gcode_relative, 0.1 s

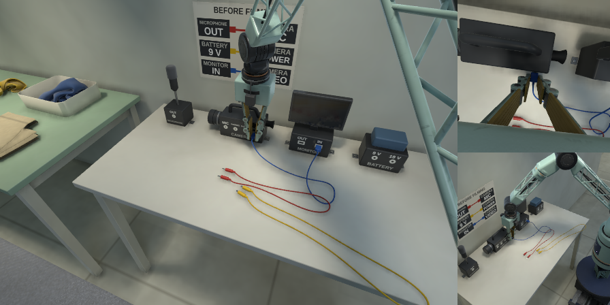R 864 -14 69, 7 -5 -100, -61 -79 -1, 20. Base. Camera 162 279 631, 73 -20 -66, -28 -96 -3

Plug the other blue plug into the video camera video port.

G91 G1 X1.2 Y-1.2 Z0.1 A0.0 B0.0 C0.0 S0.0
